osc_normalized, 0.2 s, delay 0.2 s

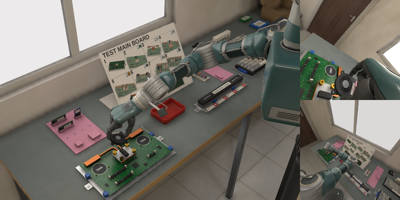R 568 117 911, 25 16 -95, 68 67 29, 34, tips 15 13 124, 15 79 126, 6 45 63, -10 42 56, -22 42 51. Base. Camera 189 948 1802, 23 -75 -63, -96 -29 0

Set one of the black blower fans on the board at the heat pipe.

[0.077, 0.172, -0.120, -0.090, 0.132, 0.058, 0.62, 0.000, 0.000, 0.000, 0.000, 0.000, 0.000, 0.000, 0.000, 0.000, 0.000, 0.000, 0.000, 0.000, 0.000, 0.000, 0.000, 0.000, 0.000]
